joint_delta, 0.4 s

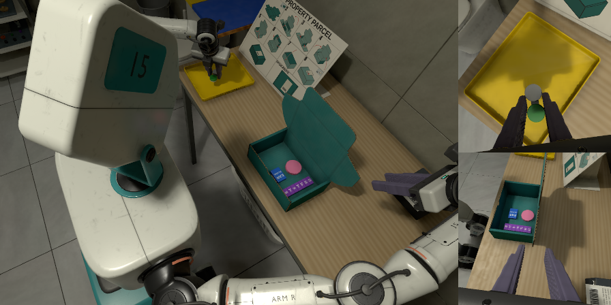R joints 110 30 -96 32 -48 104 -77, 593 -236 255, -3 57 -82, 100 0 -3, 35. L joints 119 71 -121 102 -99 80 72, 491 460 69, 23 21 -95, 68 -74 0, 28. Torso joints 281. Base. Camera 73 -311 891, 30 44 -85, 87 -49 5

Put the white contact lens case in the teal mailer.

R499502500504500498500500 L552449535527561564502487 T501 B500500500
